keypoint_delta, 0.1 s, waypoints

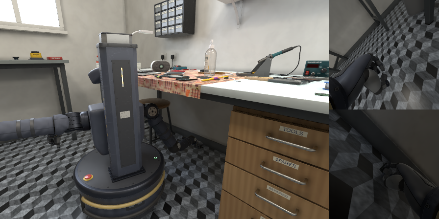R 320 857 1451, 13 98 12, 64 -18 75, 0, tips 33 78 95, 29 109 121, 6 40 64, -10 38 59, -22 37 55. L -751 600 1054, -1 100 0, 54 1 -84, 3, tips 18 -34 107, 18 -60 108, 7 -44 74, -10 -40 66, -21 -39 60. Base. Camera 856, 0 29 96, 100 0 0

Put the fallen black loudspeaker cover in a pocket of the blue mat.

R477502482499500498499501498t500500501i500497501m500500500r500500500l500500500 L500500499500500501500500500t500500500m500500500l500500500 B500500500
